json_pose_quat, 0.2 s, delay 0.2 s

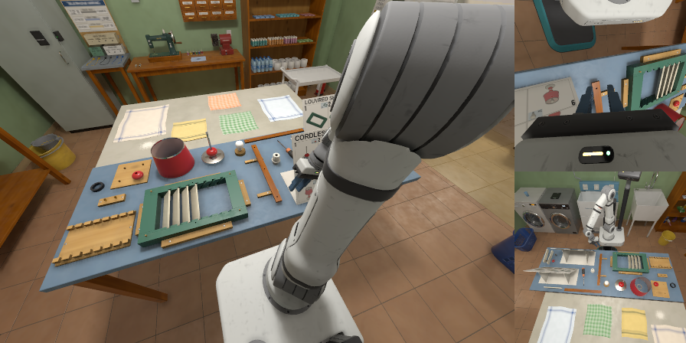R 304 -125 146, 2 42 -91, 3 91 42, 26. Base. Camera -2 125 656, 63 -21 -75, -32 -95 0
{"arm": {"position": [0.304, -0.125, 0.146], "rotation": [0.004, 0.017, 0.976, 0.217], "gripper": 0.026}, "base": [0.000, 0.000, 0.000]}

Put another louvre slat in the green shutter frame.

{"arm": {"position": [0.288, -0.258, 0.171], "rotation": [-0.002, 0.016, 0.987, 0.157]}}
